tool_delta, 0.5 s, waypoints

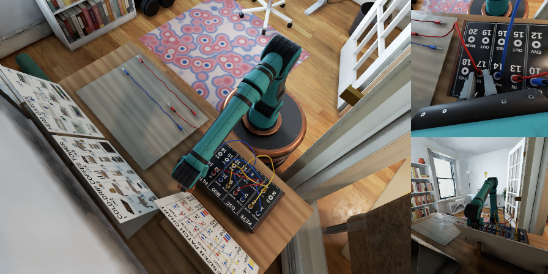R 34 1021 389, 22 82 53, 92 0 -38, 18. Base. Camera 1113, 5 89 44, 100 -6 0

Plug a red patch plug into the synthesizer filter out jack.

R552489407515477535503 B500501500
